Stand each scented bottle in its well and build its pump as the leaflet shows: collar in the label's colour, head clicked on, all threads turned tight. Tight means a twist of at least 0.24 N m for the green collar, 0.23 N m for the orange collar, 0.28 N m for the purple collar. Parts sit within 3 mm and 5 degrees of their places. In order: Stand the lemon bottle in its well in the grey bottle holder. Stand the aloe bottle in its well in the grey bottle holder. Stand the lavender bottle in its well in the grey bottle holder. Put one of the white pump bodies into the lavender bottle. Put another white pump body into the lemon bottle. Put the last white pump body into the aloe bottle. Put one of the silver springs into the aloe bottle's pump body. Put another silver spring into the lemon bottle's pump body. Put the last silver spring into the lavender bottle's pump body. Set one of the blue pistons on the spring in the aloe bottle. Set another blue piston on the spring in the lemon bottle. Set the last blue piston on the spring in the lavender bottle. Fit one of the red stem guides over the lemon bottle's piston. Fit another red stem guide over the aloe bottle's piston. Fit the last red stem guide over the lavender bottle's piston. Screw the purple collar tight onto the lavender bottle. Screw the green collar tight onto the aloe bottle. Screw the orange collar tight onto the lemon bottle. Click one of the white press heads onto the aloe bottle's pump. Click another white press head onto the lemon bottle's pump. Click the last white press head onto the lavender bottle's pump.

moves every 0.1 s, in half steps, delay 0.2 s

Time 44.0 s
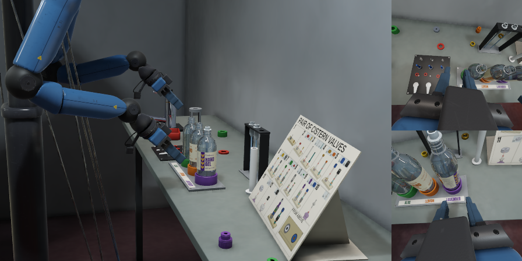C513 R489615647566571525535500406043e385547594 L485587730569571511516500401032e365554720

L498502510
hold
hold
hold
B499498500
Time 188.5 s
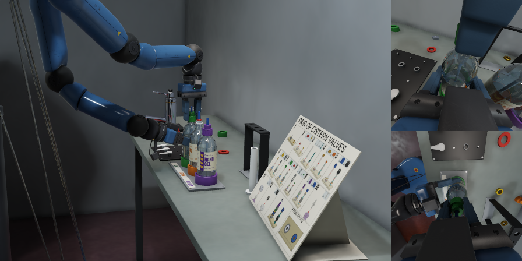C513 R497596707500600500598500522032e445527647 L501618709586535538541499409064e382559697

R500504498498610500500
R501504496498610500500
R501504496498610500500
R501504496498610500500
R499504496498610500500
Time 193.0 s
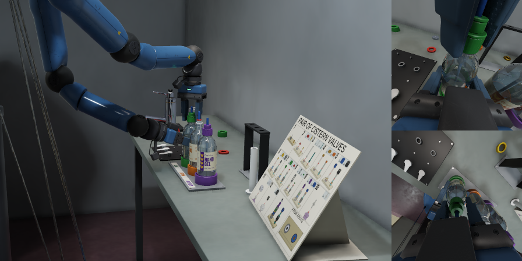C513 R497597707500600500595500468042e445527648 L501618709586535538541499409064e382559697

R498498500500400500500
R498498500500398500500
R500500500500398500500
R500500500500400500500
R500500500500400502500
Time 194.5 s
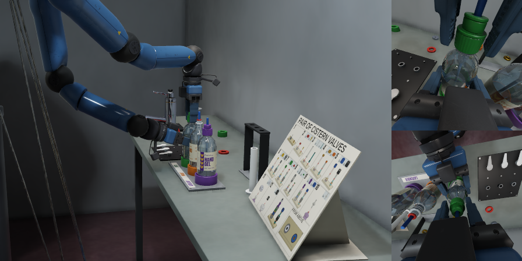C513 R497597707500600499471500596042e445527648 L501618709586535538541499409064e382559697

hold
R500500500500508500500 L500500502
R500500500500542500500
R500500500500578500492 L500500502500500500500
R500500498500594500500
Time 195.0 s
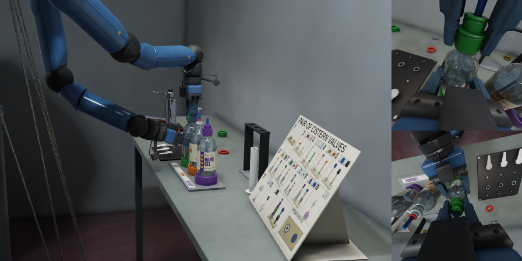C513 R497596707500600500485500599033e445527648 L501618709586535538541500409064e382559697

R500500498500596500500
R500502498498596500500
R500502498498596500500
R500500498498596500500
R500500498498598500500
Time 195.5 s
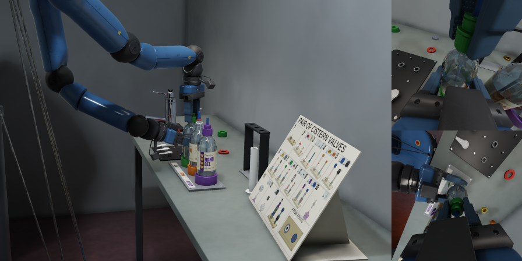C513 R497597707499600500568500573033e445527647 L501618709586535538541500409064e381559697

R500500498498598500500
R500500498498596500500
R501500496498596500500
R501500496496596499500
R500500498496596499500
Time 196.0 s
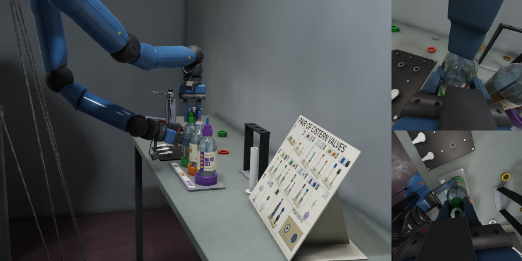C513 R497597707499600501599501490033e445527647 L501618709586535538541499409064e381559697

R500500498496596499500
R500500498498596500500
R501500496498598500500
R499500496498598500500
R499500498496594499500
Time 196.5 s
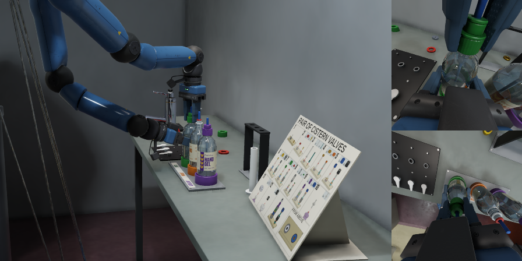C513 R497597707499600501552501415033e445527647 L501618709586535538541499409064e381559697

R500500498496582499500
R500500498496568499500
R501500496498562500500
R499500496498562500500
R499500498498562500500
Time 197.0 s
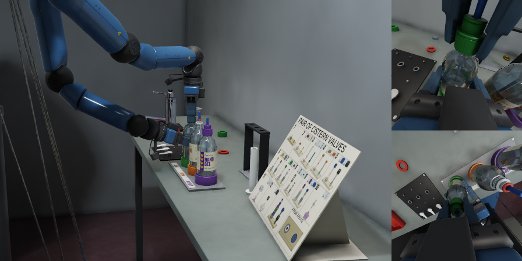C513 R497597707500600501481501402033e445527647 L501618709586535537540499408064e381559697

R499500498498560501500
R500500498498540501500
R500500500498516500500 L500500502500496500490
R500500500498506500504
hold
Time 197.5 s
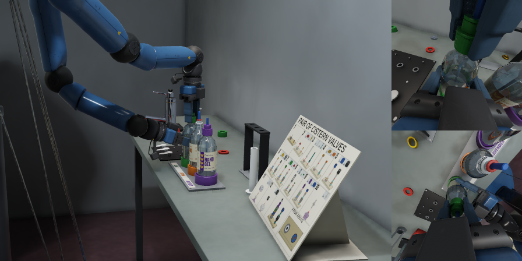C513 R497597707500600500447500415032e445527647 L501618709587535536539499408065e381559698

hold
hold
hold
hold
R500500500500506500514 L500500502500496500518
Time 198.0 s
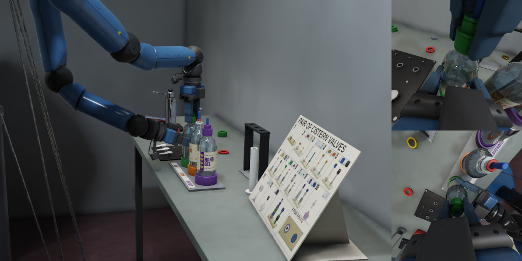C513 R497597707500600500447500415032e445527648 L501618709586535536539499408066e381559698

hold
R500500500 L500500500502496500500
hold
hold
hold
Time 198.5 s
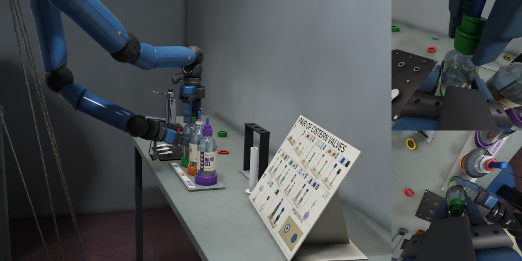C513 R497597707500600500445500417046e445527647 L501618709586535538541500409084e381559697

R498488500 L491496496
R498472500 L474494487
R498448500500498500500 L455492480
R500424498499496498500 L441488473
R504412491499494496500 L443480473500502502500
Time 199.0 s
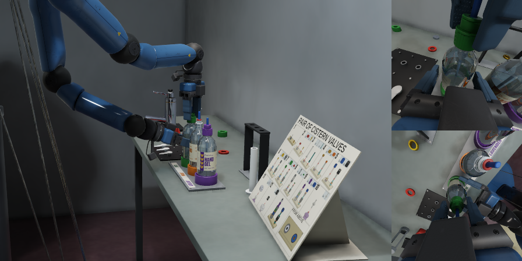C513 R498591707500600500445500416046e445528647 L496617707586535538541500409084e376559698

R509408482499490496500 L457468481499504504500
R521416464497486495500 L476450488500506508500
R534434447498482493500 L493430494499510512500
R542458430498480491500 L508414500498512514462
R548480417498478491500 L517406504499514518500
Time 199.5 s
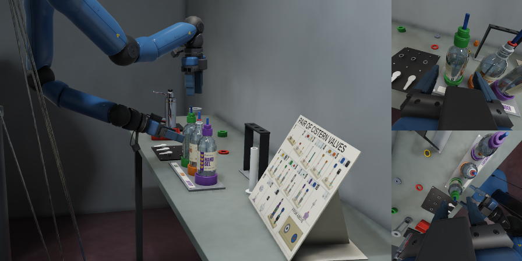C513 R502568700505600499455502411046e446530644 L486606702585541534537501407084e362559701

R547494411498480491500 L531410508499518520500
R544504408498482491500 L547418512499518520500
R539510405496482493500 L561428520499518520500
R531512403496482493500 L574440525499518520500
R521512402498482491500 L580454527499516518500
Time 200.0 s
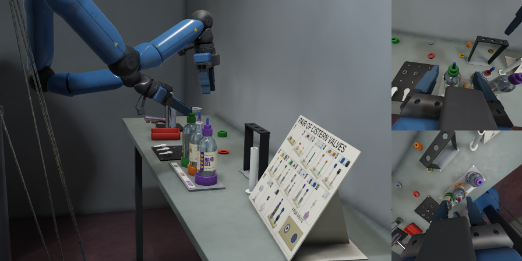C513 R514566675514599499473503404046e446538630 L496582705580556520521505402084e370559699

R509514401498482491500 L575472523498514516500
R495512400498480491500 L557486519498510514500
R482510400498480491500 L536494511499506510500
R469510403498482491500 L519498505499504504500
R457512409498482491500
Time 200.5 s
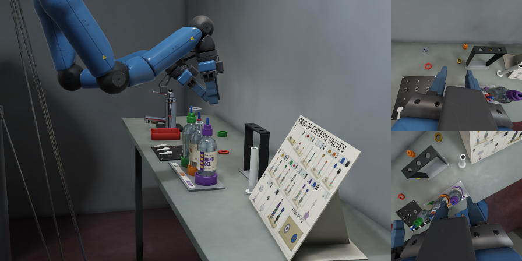C513 R515570647522598502491504400046e438549614 L514575711573567511509506401046e394557700

R447512414496482491500 L498500500500500500500
R440510421496482493500 L498500500
R434510426498484493500
R431510429498484493500
R432510433498486493500
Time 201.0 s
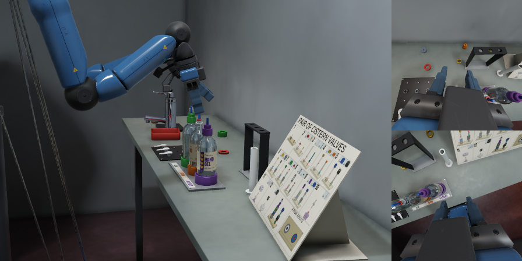C513 R500573624529596504509502400046e417558601 L515575711573568510508506400046e395556700

R435508440499486496500
R446506453499488496500
R465506468
R482504483498498500500
R493502494
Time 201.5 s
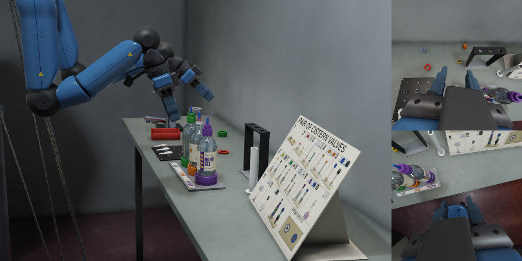C513 R484575610533594507520500402046e396559594 L514575711573568510508506401046e395556700

R500500498
R502500499500500500500
R500500500
hold
hold
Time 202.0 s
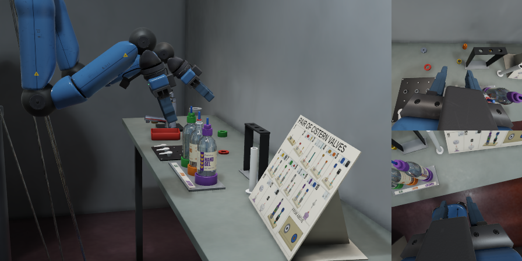C513 R484575609533594507521500402046e395559594 L515575711573568510508506401046e395556700

hold
B503500500
B508502500
B515504500
B520505500
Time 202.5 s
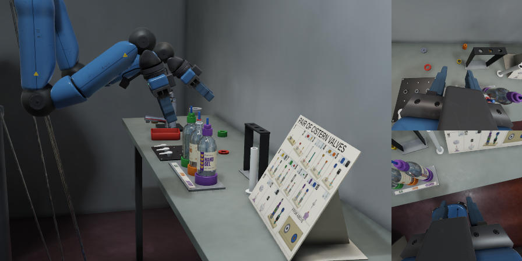C513 R484575609534594507521500402046e396559595 L515575711573567510508506401046e396556701

B525506500
B529508499
B532509499
B534509500
B535509500
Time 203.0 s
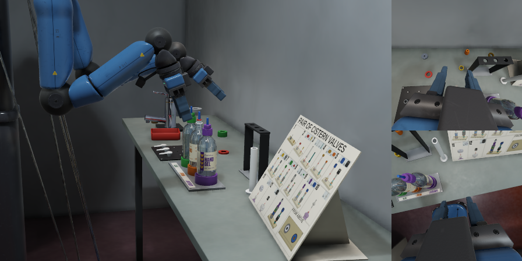C513 R498575617533594507521500402046e409559602 L529575719573568510508506400046e409556708

B536510500
B535510500
B533509500
B531508499
B528507499
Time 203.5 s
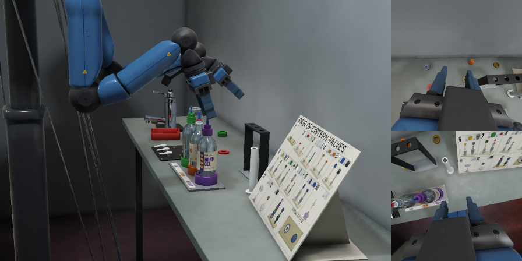C513 R515575627533594507521500402046e426559612 L546576729573568510508506400046e426556719

B524506500
B519505500
B514504500
B508503500
hold
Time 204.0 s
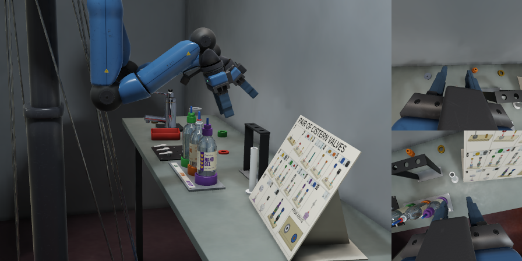C513 R526575633533594507520500402046e437559619 L558576735573568510508506400046e437556725

hold
hold
hold
hold
hold
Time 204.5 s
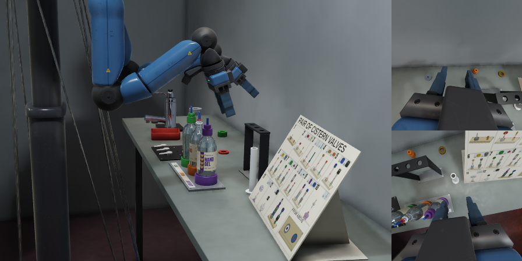C513 R526575633534594507520500402046e438559619 L557575735573568510508506400046e438556725

hold
hold
hold
hold
L498500500
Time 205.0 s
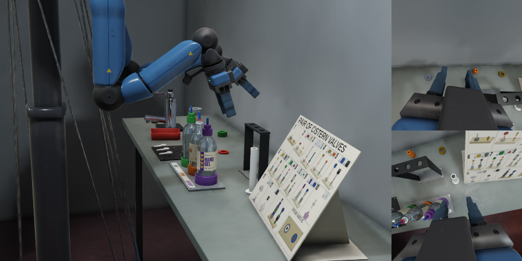C513 R526575634533594507520500402046e438559619 L558575736573568510508506400046e438556725

R500508500e500510500 L500508500e500510500
R500522500e500522500 L502522500e500522500
R500536500e500534500 L502536500e500534500
R500546500e498540500 L500544500e498540500
R500550500e496542499 L498550500e498542500
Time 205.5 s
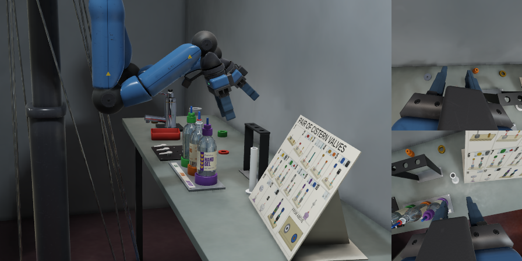C513 R526580633533594507520500402046e437564619 L558580736573568510508506400046e438561725

R500548500e496540499 L498548500e498542500
R500542500e498540500 L500542500e500540500
R500538500e500540500 L500538500e500540500
R500538500e500540500 L500538500e500540500
R500538500e500540500 L500538500e500540500
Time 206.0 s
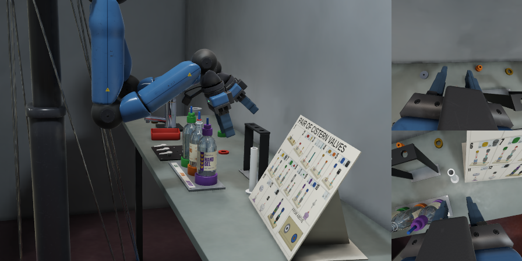C513 R526593633533594507520500402046e437575619 L558593736573568510508506400046e437572725

R500536500e500540500 L500538500e500540500
R498538500e500540500 L500538500e500540500
R500538500e500540500 L500538500e500540500
R500538500e502540500 L500536500e500540500
R500536500e502540500 L500536500e502540500
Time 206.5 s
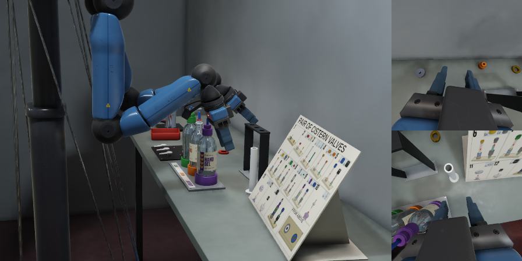C513 R526604633533594507520500402046e437586619 L558604736573568510508506400046e437583725

R500530500e506540501 L500530500e502540500
R500518500e506530501 L500518500e502530500
hold
hold
hold
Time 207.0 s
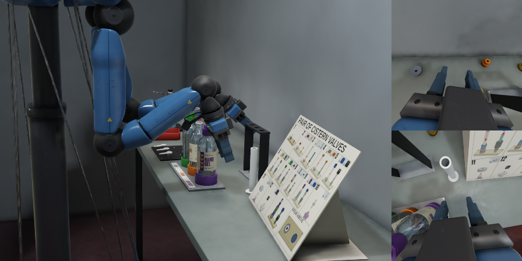C513 R526610633533594507520500402046e438594619 L558610736573568510508506400046e438591725

hold
hold
L506498500500502502500
L517496498500504506500
L536498497499508510500
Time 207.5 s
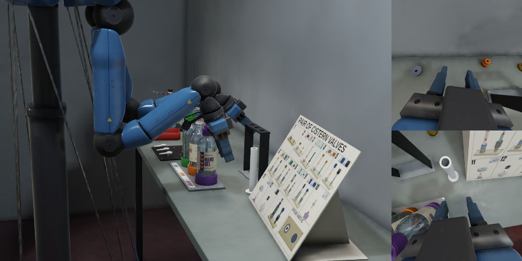C513 R526610633533594507520500402046e438594619 L558610735573568509507506400046e439591725

L555504493498512514500
L571514487498514516500
L575520474499516520500
L560522451498518522500
L538522431499518520500
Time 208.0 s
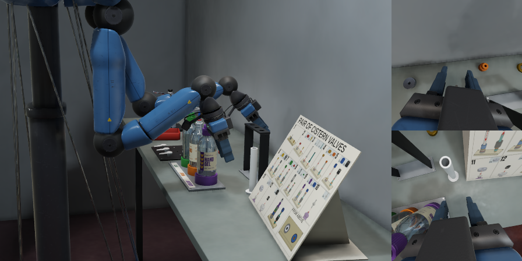C513 R526610633533594507520500402046e438594619 L574613732563578501495505400046e459583727

L517524418499518520500
L503526414499516520500
L502532426498514518500
L506536446498512514500
L506534467499508510500
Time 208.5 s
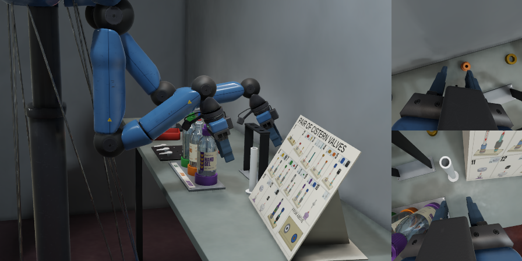C513 R526610633533594507520500402046e438594619 L579620711546588491479502402046e473573721

L506526483499506506500
L504512493499504504500
hold
hold
hold
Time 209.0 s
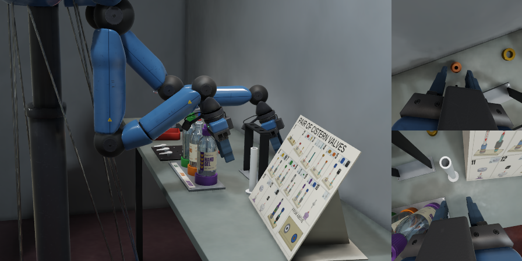C513 R526610633533594507520500402046e438594619 L581626706540591489474500404046e478569719

hold
L504518501
L508536500500498498500
L511540499
L513536497
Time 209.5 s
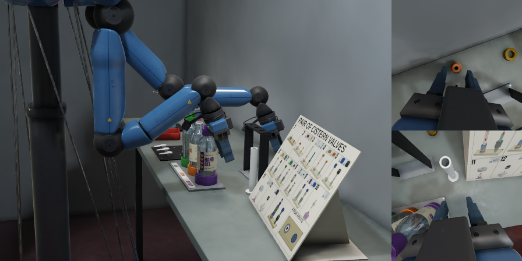C513 R526610633533594507520500402046e438594619 L582630706541591489474500403046e478568719

L511532497
L509526498
L504516499
hold
hold
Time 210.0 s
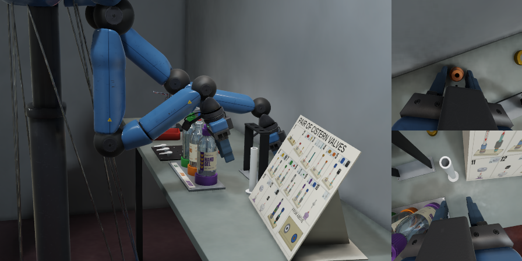C513 R526610633533594507520500402046e438594619 L584638706541591489475500403046e484562718

L498498500500500500481
hold
hold
hold
hold
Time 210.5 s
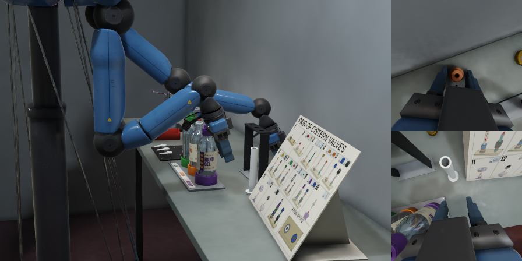C513 R526610633533594507520500402046e438594619 L584638706541591489475500403039e483562718

hold
L500496502
L495484503500498500493
L489468503500494500504
L478446507500488500500
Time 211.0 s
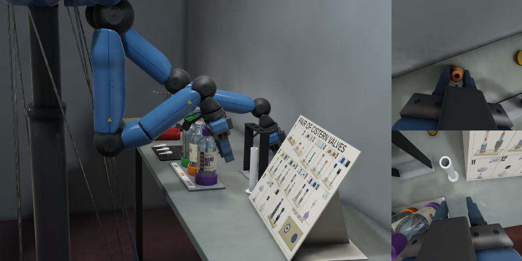C513 R526610633533594507520500402046e438594619 L584637706541591490475500403032e482564718

L469426509500484500500
L463414509500480500500
L463408509500478500500
L466406510500476500500
L471406507500476502500
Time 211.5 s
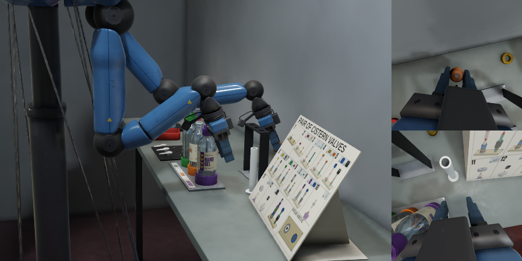C513 R526610633533594507520500402046e438594619 L576616708543590496491500400032e472574718

L477406502500476502500
L482402499500478502500
L486400497500478500500
L493400494500480500500
L498408491500482502500
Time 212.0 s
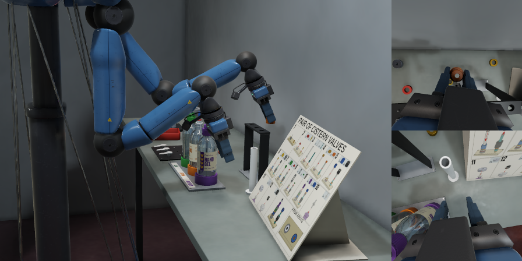C513 R526610633533594507520500402046e438594619 L569590709543590505513500401032e473572716

L501420490500484502500
L502442492502486500500
L501464496500492500500
L500482498
hold
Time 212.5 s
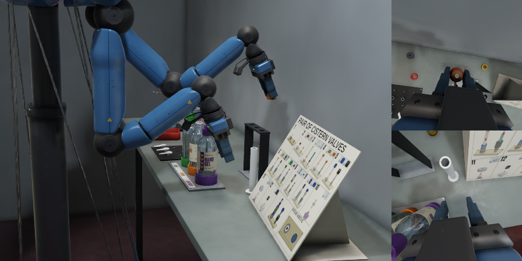C513 R526610633533594507520500402046e438594619 L569571707541591511526500403032e481564712

hold
hold
hold
B494499500
B484497500
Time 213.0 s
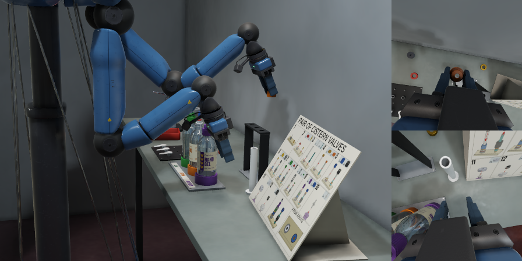C513 R526610633533594507520500402046e438594619 L569571707541591510526499403032e481564712

B472496500
B462494500
B453493500
B446491500
B440491499
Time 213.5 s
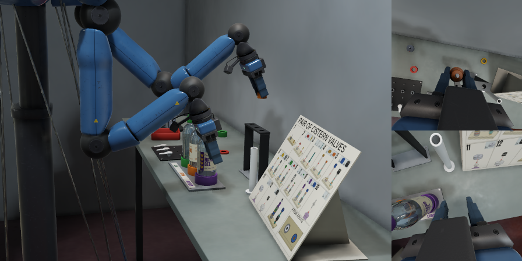C513 R512610627533594507520500402046e423594612 L555571701541591510526499403032e466564705

B437490499
B437490500
B438490500
B441491500
B445491499
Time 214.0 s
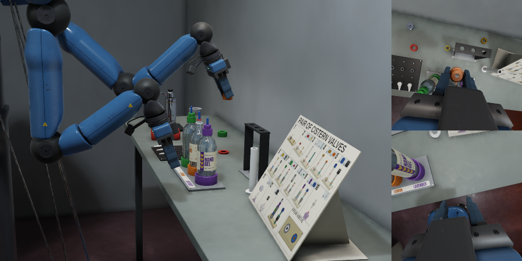C513 R479610612534594507520500402046e391594598 L522570686541591510526500403032e434564691

B452492500
B461494500
B471496500
B481497499
B492499500
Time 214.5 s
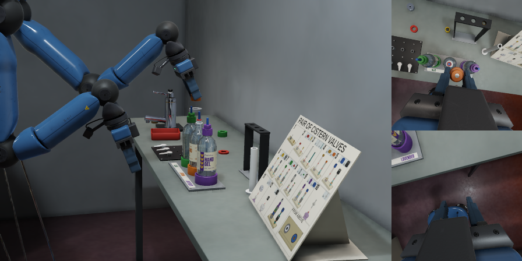C513 R456610602534594507520500402046e368594588 L499570675541590511525500403032e411564681

hold
hold
hold
hold
hold
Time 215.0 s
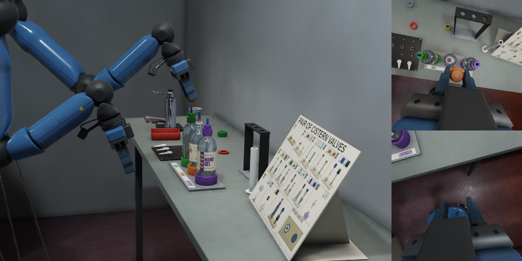C513 R455611602533594507520500402046e366594587 L498571675541591510526499403032e410564680

hold
hold
hold
hold
R508502517501500494538 L508508510
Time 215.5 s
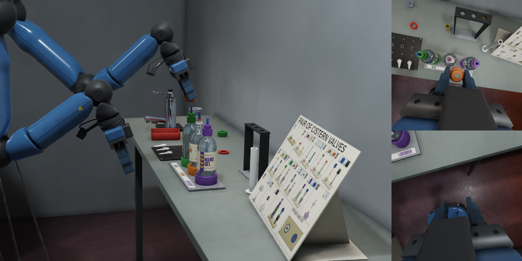C513 R454610601533594507520500402046e366594587 L497571675541591510525500403032e410564680

R515502537503500488500 L515516520
R524504560504498483500 L523522531
R534504579506498477500 L528526536
R539506588507498471500 L525524531
R542506595508498469500 L517516521
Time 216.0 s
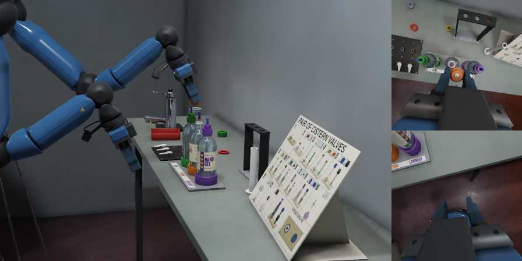C513 R460611614545589509521500402057e365594586 L502575681541591510526500403032e411563684

R539506597508498469500 L506506510
R540504595510498469500
R540504595510496469500
R541502597508496469500
R541504597508498469500
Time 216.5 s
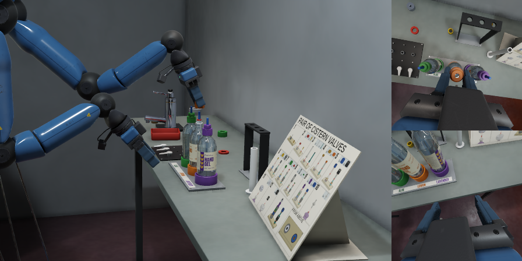C513 R472613639568572516523500403084e369594587 L505577684541591510525500403032e411563685

R541504597508498469500
R541502597508498469500
R540502595508498469500
R536502587509496471500
R530502578508496475500
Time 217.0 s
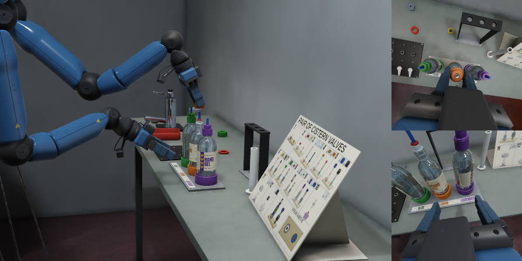C513 R483614666585548521524500403084e378594596 L505578684541591510526500403032e411563685

R521500557504498483500
R513498536503498488500
R506500516
hold
hold
